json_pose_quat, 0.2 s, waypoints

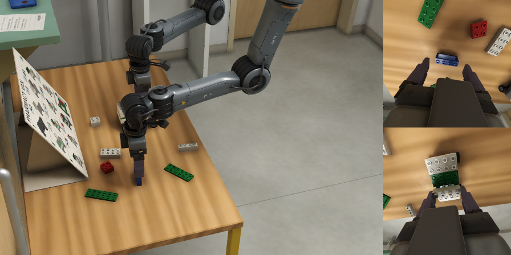R 413 -7 98, 0 0 -100, 0 -100 0, 62. L 496 273 66, 0 0 -100, -8 -100 0, 84. Base. Camera 751 1492 1183, -26 -74 -62, -95 31 3
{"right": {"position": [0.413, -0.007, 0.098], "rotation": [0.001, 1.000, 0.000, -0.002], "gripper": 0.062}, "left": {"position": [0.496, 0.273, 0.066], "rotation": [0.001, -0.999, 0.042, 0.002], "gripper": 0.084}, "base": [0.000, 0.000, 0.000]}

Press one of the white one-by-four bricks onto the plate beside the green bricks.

{"right": {"position": [0.414, -0.008, 0.089], "gripper": 0.050}}
